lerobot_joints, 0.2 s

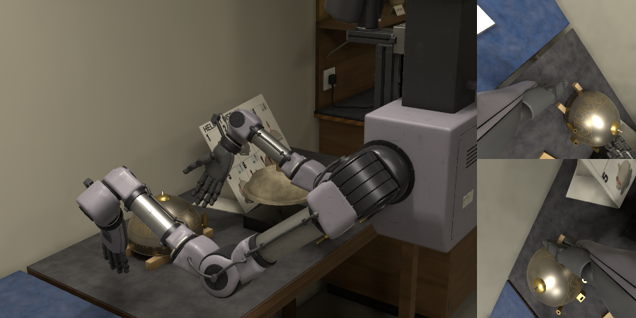R joints 50 -12 70 21 -90 104, 718 -37 964, 27 93 -27, 33 -35 -88, 51, tips 70 85 88, 31 146 94, 5 157 98, -20 147 94, -44 122 86. L joints 45 15 77 51 -101 90, 657 226 937, 6 -96 -28, -40 -28 87, 49, tips 69 -88 86, 31 -146 93, 5 -157 98, -21 -148 93, -45 -125 82. Torso joints 365. Base. Camera -536 1284 1674, 59 -73 -34, -78 -62 -3
{"right_j1.pos": 50.5, "right_j2.pos": -11.7, "right_j3.pos": 70.1, "right_j4.pos": 20.9, "right_j5.pos": -89.7, "right_j6.pos": 104.2, "right_grip.pos": 53, "right_thumb_x.pos": 70.1, "right_thumb_y.pos": 85.5, "right_thumb_z.pos": 88.2, "right_index_x.pos": 30.6, "right_index_y.pos": 145.8, "right_index_z.pos": 93.8, "right_middle_x.pos": 5.0, "right_middle_y.pos": 156.7, "right_middle_z.pos": 98.2, "right_ring_x.pos": -20.4, "right_ring_y.pos": 147.4, "right_ring_z.pos": 94.2, "right_little_x.pos": -44.2, "right_little_y.pos": 121.7, "right_little_z.pos": 85.9, "left_j1.pos": 44.7, "left_j2.pos": 14.6, "left_j3.pos": 77.0, "left_j4.pos": 51.0, "left_j5.pos": -100.8, "left_j6.pos": 90.1, "left_grip.pos": 51, "left_thumb_x.pos": 68.9, "left_thumb_y.pos": -88.0, "left_thumb_z.pos": 86.4, "left_index_x.pos": 30.7, "left_index_y.pos": -146.5, "left_index_z.pos": 93.2, "left_middle_x.pos": 5.0, "left_middle_y.pos": -157.0, "left_middle_z.pos": 97.9, "left_ring_x.pos": -20.5, "left_ring_y.pos": -148.2, "left_ring_z.pos": 93.5, "left_little_x.pos": -45.0, "left_little_y.pos": -125.0, "left_little_z.pos": 81.7, "t1.pos": 365.0, "forward.pos": 0.0, "left.pos": 0.0, "turn_left.pos": 0.0}

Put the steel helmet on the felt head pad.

{"right_j1.pos": 50.4, "right_j2.pos": -11.6, "right_j3.pos": 69.8, "right_j4.pos": 21.0, "right_j5.pos": -89.3, "right_j6.pos": 104.0, "right_grip.pos": 49, "right_thumb_x.pos": 69.2, "right_thumb_y.pos": 87.1, "right_thumb_z.pos": 86.7, "right_index_x.pos": 30.1, "right_index_y.pos": 142.7, "right_index_z.pos": 97.9, "right_middle_x.pos": 5.0, "right_middle_y.pos": 154.6, "right_middle_z.pos": 100.4, "right_ring_x.pos": -19.9, "right_ring_y.pos": 144.3, "right_ring_z.pos": 98.3, "right_little_x.pos": -43.7, "right_little_y.pos": 119.4, "right_little_z.pos": 88.2, "left_j1.pos": 44.9, "left_j2.pos": 14.2, "left_j3.pos": 76.6, "left_j4.pos": 50.6, "left_j5.pos": -100.6, "left_j6.pos": 90.0, "left_grip.pos": 49, "left_thumb_x.pos": 68.9, "left_thumb_y.pos": -88.1, "left_thumb_z.pos": 86.3, "left_index_x.pos": 30.7, "left_index_y.pos": -144.0, "left_index_z.pos": 95.7, "left_middle_x.pos": 5.0, "left_middle_y.pos": -155.0, "left_middle_z.pos": 100.4, "left_ring_x.pos": -20.5, "left_ring_y.pos": -145.7, "left_ring_z.pos": 96.5, "left_little_x.pos": -44.5, "left_little_y.pos": -123.0, "left_little_z.pos": 84.2, "t1.pos": 365.0, "forward.pos": 0.0, "left.pos": 0.1, "turn_left.pos": 0.0}
